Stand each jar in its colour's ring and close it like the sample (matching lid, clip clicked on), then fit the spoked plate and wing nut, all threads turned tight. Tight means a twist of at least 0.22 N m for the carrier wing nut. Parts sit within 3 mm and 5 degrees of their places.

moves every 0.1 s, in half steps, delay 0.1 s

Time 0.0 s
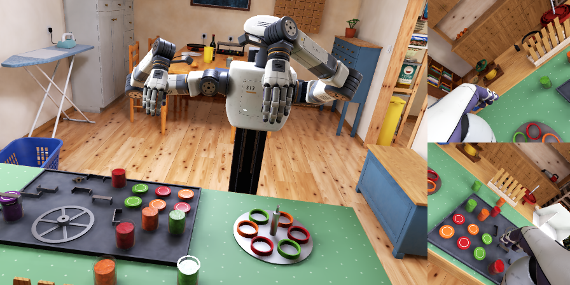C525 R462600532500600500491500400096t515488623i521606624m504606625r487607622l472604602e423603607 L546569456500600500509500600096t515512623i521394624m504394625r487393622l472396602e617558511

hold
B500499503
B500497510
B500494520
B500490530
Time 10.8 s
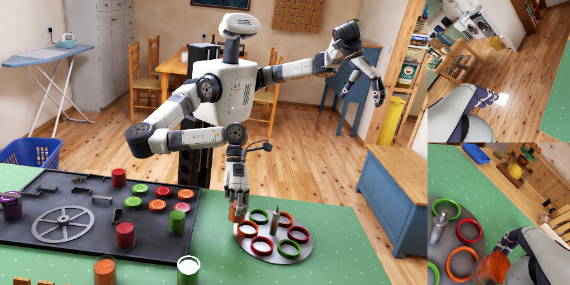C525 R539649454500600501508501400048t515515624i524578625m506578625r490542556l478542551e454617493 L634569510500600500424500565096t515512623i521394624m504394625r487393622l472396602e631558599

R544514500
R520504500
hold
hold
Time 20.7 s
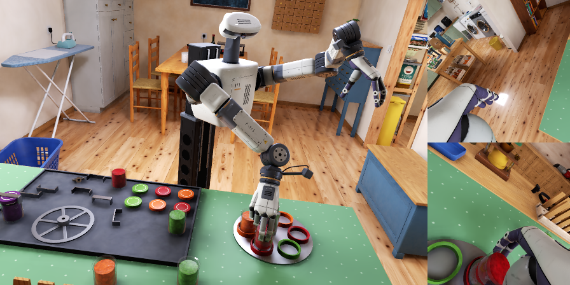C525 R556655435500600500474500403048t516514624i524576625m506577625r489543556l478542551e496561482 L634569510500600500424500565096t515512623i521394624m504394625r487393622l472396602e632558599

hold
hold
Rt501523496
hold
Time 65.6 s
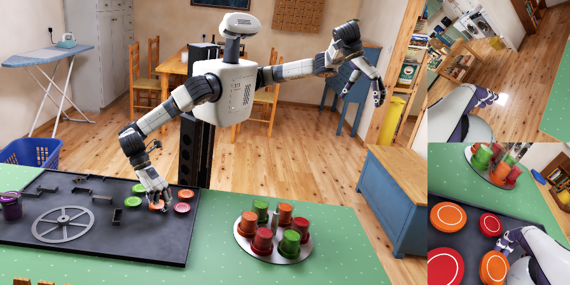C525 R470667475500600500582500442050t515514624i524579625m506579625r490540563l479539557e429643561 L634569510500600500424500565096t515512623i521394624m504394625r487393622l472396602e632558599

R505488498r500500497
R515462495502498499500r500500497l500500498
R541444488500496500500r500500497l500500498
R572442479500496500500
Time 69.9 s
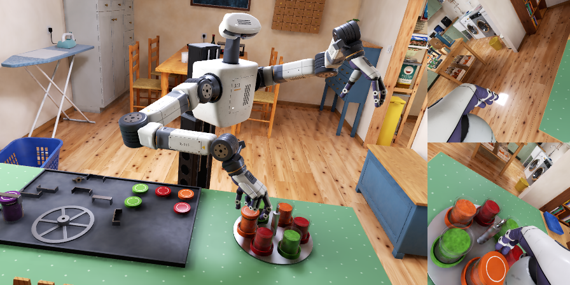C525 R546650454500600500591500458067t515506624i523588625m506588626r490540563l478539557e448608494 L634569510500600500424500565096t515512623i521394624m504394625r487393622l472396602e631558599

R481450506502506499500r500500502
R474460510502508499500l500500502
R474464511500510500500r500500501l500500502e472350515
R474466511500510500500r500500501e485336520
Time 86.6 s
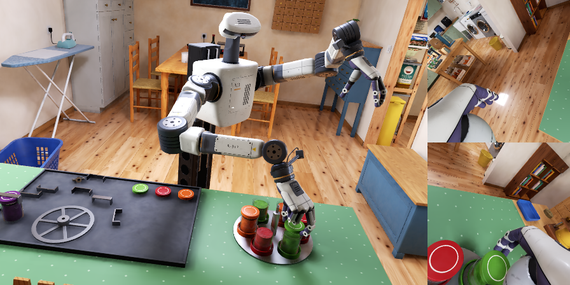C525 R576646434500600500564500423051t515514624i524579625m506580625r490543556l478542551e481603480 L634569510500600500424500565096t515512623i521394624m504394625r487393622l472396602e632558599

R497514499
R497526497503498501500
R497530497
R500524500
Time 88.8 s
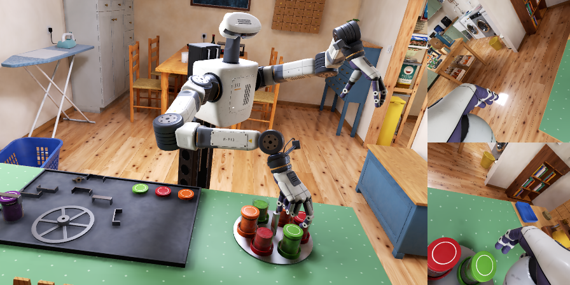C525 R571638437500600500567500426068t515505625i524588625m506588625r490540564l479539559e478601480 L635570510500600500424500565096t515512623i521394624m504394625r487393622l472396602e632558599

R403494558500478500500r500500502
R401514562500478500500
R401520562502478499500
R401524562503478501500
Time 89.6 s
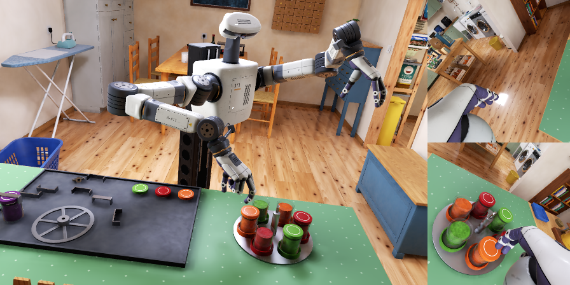C525 R531641461500600499586500449068t515505625i524588625m506588625r490540566l479539560e436584501 L634570510500600500424500565096t515512623i521394624m504394625r487393622l472396602e632558599

R400522560502478499500
R402522559500478500500
R402522559501478502500
R402522559501478502500e454490599
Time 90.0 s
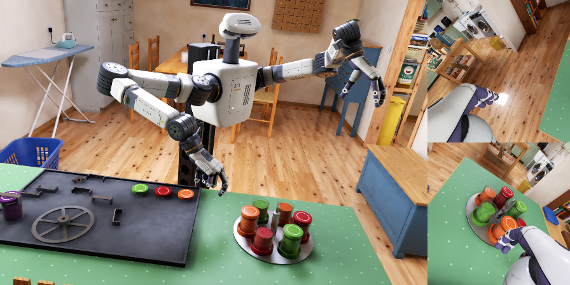C525 R511645473500600499593500463068t515505625i524588625m506588625r490540566l479539560e423574520 L634569510500600500424500565096t515512623i521394624m504394625r487393622l472396602e631558599

R400522560500478500500
R402522559500478500500
R401522562503478501500
R404520560503478501500
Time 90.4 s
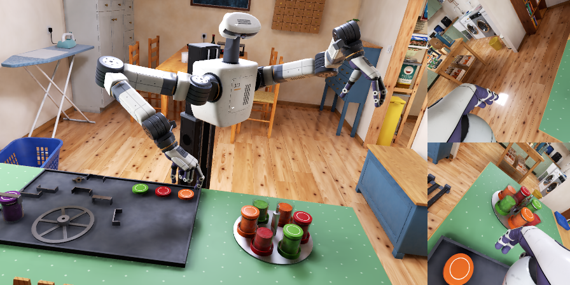C525 R487650487500600500598500479068t515505625i524588625m506588625r490540566l479539560e413575547 L634569510500600500424500565096t515512623i521394624m504394625r487393622l472396602e632558599

R414518554500480500500
R431516542500484500500
R453512527501488502500
R477506512
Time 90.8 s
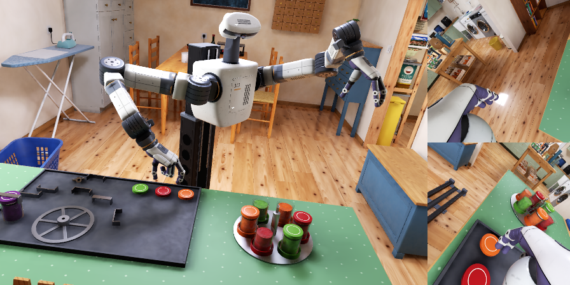C525 R474653496501600500599499490068t515505625i524588625m506588625r490540566l479539560e411578560 L634569510500600500424500565096t515512623i521394624m504394625r487393622l472396602e632558599

hold
hold
hold
R498516496
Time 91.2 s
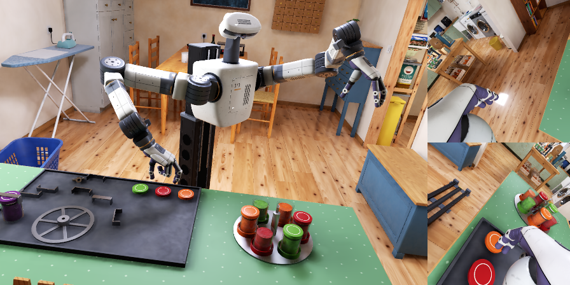C525 R472654496500600500600500491068t515505625i524588625m506588625r490540566l479539560e411578562 L634569510500600500424500565096t515512623i521394624m504394625r487393622l472396602e632558599

R497536497
R497550497
R497554499t500505500i500494500m500494500
R499548498t500511500i500488500m500488500
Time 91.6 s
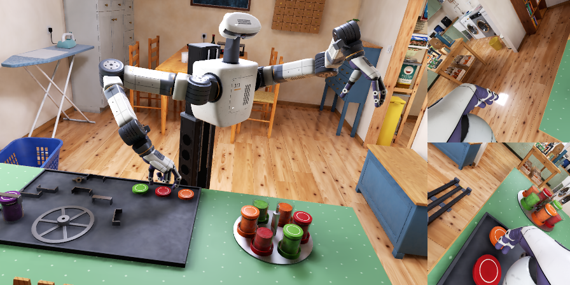C525 R471663496500600500600500491066t515506625i524587625m506587625r490540566l479539560e410581559 L634569510500600500424500565096t515512623i521394624m504394625r487393622l472396602e632558599

R500536500t500511500i500488500m500488500
R500520500t500509500i500499500m500495500
Rt500503500i500499500m500499500
Rt500511498i499494499m500495498r500501498l500501498
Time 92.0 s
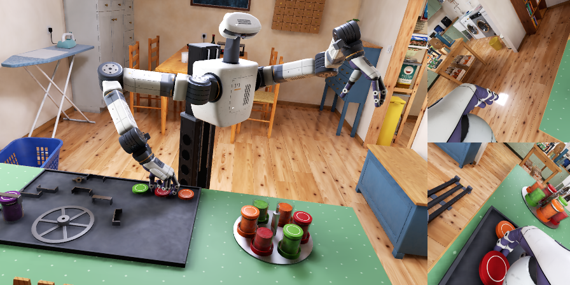C525 R472667496500600500600500491053t516512625i524580626m506580626r490540566l479539560e410583557 L634569510500600500424500565096t515512623i521394624m504394625r487393622l472396602e632558599

Rt501519497i499489499m500490498r500500497l501500497
Rt501521497i499489499m500489498r500500497l501500497
Rt501522496i499487498m500487497r500500497l501500497
Rr500500497
R501486497r500500497l500500498
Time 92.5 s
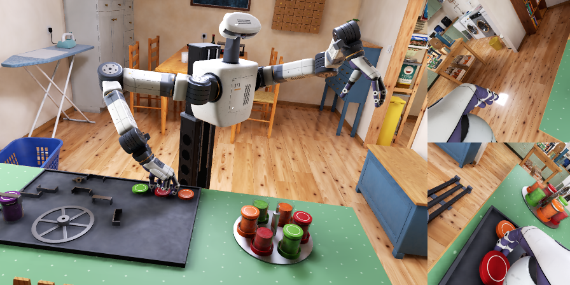C525 R472667496500600500600500491051t516513624i524579625m507579625r490540562l479539556e410583557 L634569510500600500424500565096t515512623i521394624m504394625r487393622l472396602e632558599

R505460496500502500500r500500497l500500498
R519438485500504500500
R542428470500508500500i499489499m499489498r500501498l500501498
R563436454500512500500
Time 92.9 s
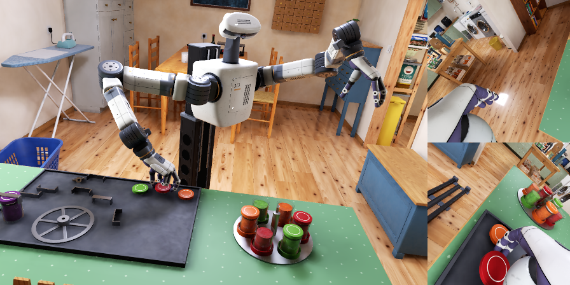C525 R474658494500600500599500489051t516513624i524578625m507579625r490540559l479539553e411579556 L634569510500600500424500565096t515512623i521394624m504394625r487393622l472396602e632558599

R580456443500516500500
R585474436500518500500r499501499l500501499
R589482434500520500500
R591484433499520498500
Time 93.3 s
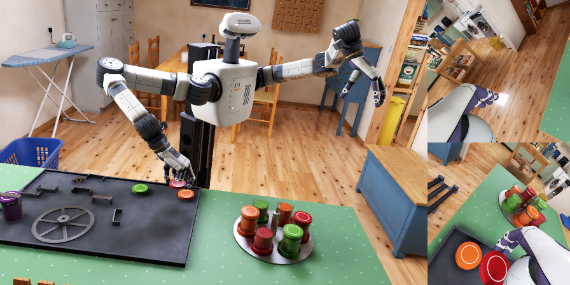C525 R488650484499600500598501480051t516513624i524578626m506579625r490541557l479541552e413575543 L634569510500600500424500565096t515512623i521394624m504394625r487393622l472396602e632558599

R589486434499520498500r500501499l500501499
R589484434499518498500e540512408
R591484433500520500500e546522407
R589484434498520501500e549532413
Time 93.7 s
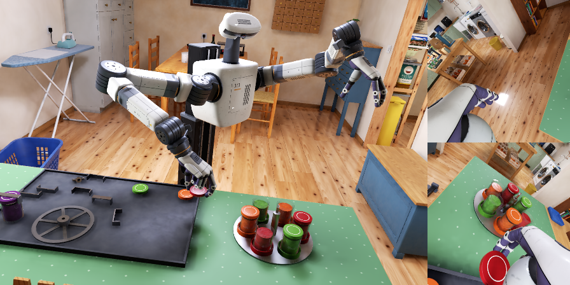C525 R507647470500600500594500467051t516513624i524578626m506579625r490542556l478542551e421575523 L634569510500600500424500565096t515512623i521394624m504394625r487393622l472396602e631558599

R589486434498520501500
R591484433499520498500
R591486433499520498500
R588486432498518501500
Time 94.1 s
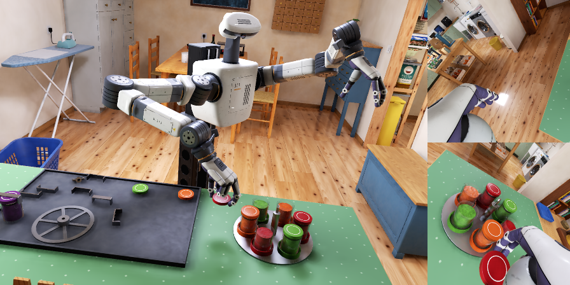C525 R528644455500600500588500452051t516513624i524578626m506579625r490542556l478542551e436585501 L634569510500600500424500565096t515512623i521394624m504394625r487393622l472396602e632558599

R587486435498518501500
R587490435500518500500
R585498436500518500500
R572514446498516501500
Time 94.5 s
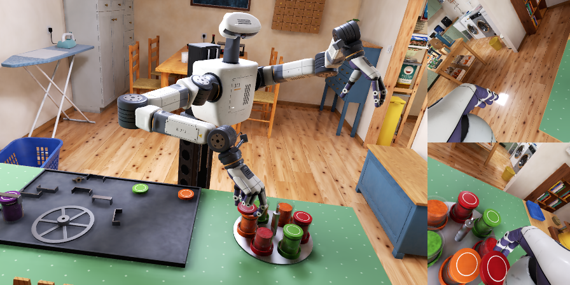C525 R546641441500600501581501441051t516513624i524578626m506579625r490542556l478542551e454595488 L634569510500600500424500565096t515512623i521394624m504394625r487393622l472396602e632558599

R548530465497512499500
R524532480
R508518492
hold
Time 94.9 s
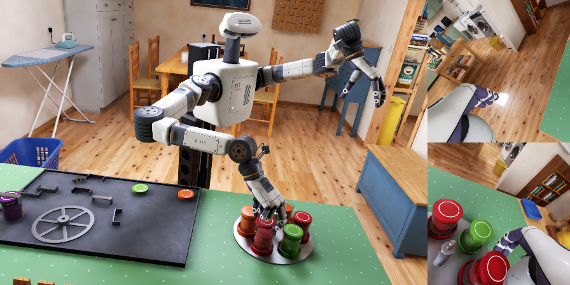C525 R555646435500600500577500436051t516513624i524578626m506579625r490542556l478542551e461599485 L635570510500600500424500565096t515512623i521394624m504394625r487393622l472396602e632558599

hold
hold
R499514503
R498526505501500502500
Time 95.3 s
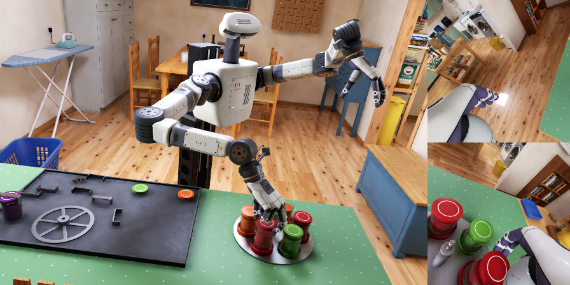C525 R556647435500600500577500436051t516513624i524578626m506579625r490542556l478542551e461599485 L634569510500600500424500565096t515512623i521394624m504394625r487393622l472396602e632558599

R498528505
R501522502
hold
R500506500
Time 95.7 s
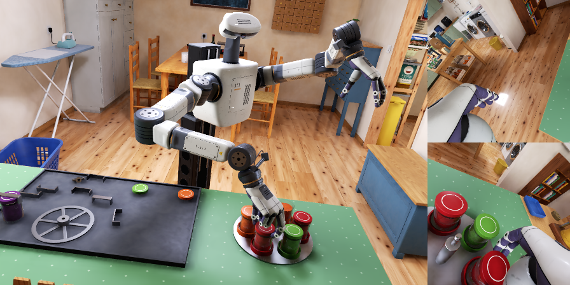C525 R556652435500600500577500436051t516513624i524579626m506579625r490542556l478542551e462600485 L634569510500600500424500565096t515512623i521394624m504394625r487393622l472396602e632558599

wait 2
Rt500511499i499494499m500494499
R498502501t500501500i500500501m500499500
Rt500498500i500502500m500502500
Rt500496500i500504500m500504500
Rt500493500i500508499m500507500r500499502l500499501
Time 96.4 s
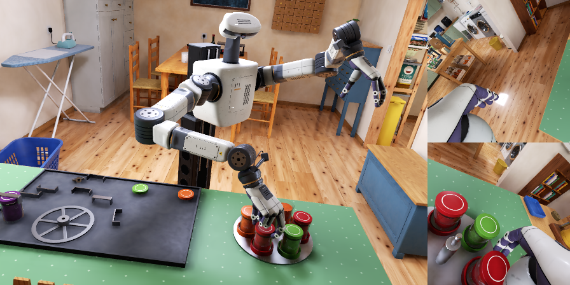C525 R555652435500600500577500436054t515511624i524580626m506580626r490542556l478542551e461600485 L634569510500600500424500565096t515512623i521394624m504394625r487393622l472396602e632558599

Rt500495500m500507500r500497503l501498505
Rt500498500i500504500m500504500r500499506l500499503
R502498499i499500500m500501500r500500504l501499505
Rt500501500i500499500m500499500r500500503l501499504e499512503
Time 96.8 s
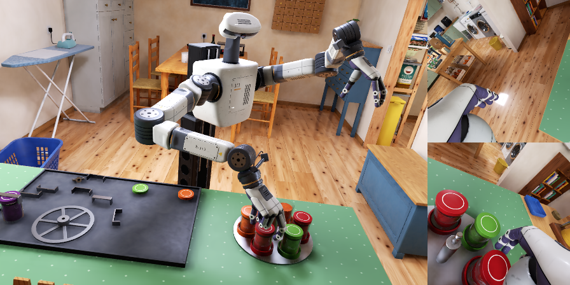C525 R555652436499600500577501436067t515506624i524588625m506588626r490540561l478540555e461600485 L634569510500600500424500565096t515512623i521394624m504394625r487393622l472396602e632558599

Ri500499500r500500502e500524504
Rr500500502l500500502e503528503
Rr500500502l500500502e501532506
Rr500500502e502532505
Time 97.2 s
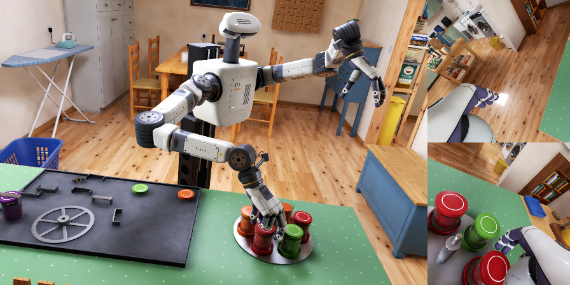C525 R555652435499600500577501436065t515507624i524587625m506587626r490540564l479539558e462604486 L634569510500600500424500565096t515512623i521394624m504394625r487393622l472396602e632558599

Rr500500502e505538506
Re508542508
R500500500e510544509
Re513546510
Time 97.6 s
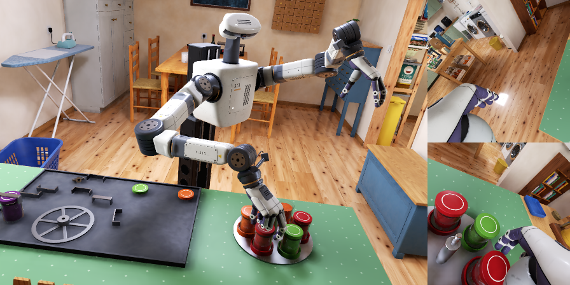C525 R555652435500600500577500436065t515507624i524587625m506587626r490540566l479539560e463611487 L634569510500600500424500565096t515512623i521394624m504394625r487393622l472396602e631558599

Re516550512
Re522554514
Re526556515
Re530558517
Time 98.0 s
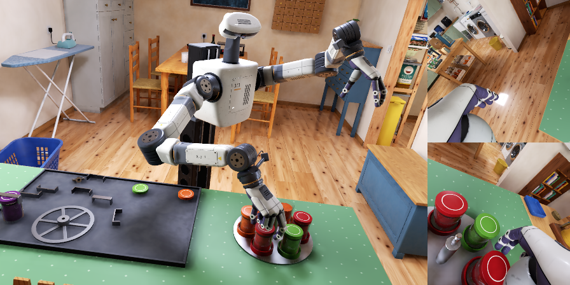C525 R555652435500600500577500436065t515507624i524587625m506587626r490540566l479539560e467624490 L634569510500600500424500565096t515512623i521394624m504394625r487393622l472396602e632558599

R500496500t500499500i500502500m500502500e533554516
R498470501e526524504
R495442504i500501500m500501500e512494492
R478418514
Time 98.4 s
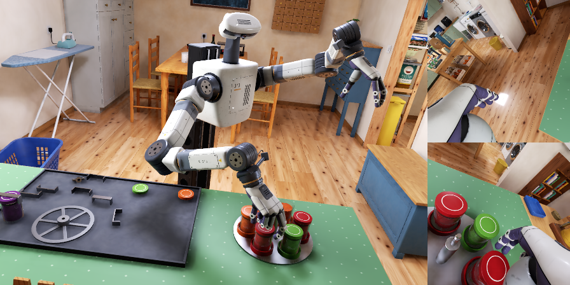C525 R555650436500600501577501436067t515506624i524588625m506588626r490540566l479539560e472631492 L634570510500600500424500565096t515512623i521394624m504394625r487393622l472396602e631558599

R455418527500502500500
R427444543
R409480556500502500500e403486539
R402506561e410514558
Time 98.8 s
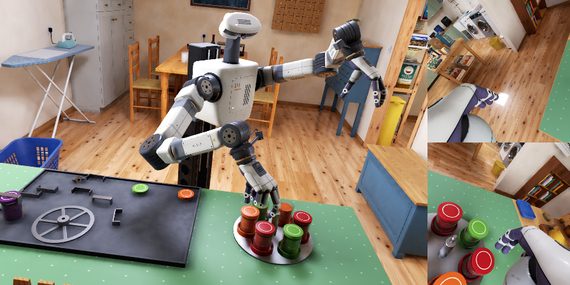C525 R544635442500600500576500435067t515506624i524588625m506588626r490540566l479539560e459624494 L635570510500600500424500565096t515512623i521394624m504394625r487393622l472396602e632558599

R406516559502502499500e430540569
R406522559e447558578
R402524559501502502500
R396524562501504502500
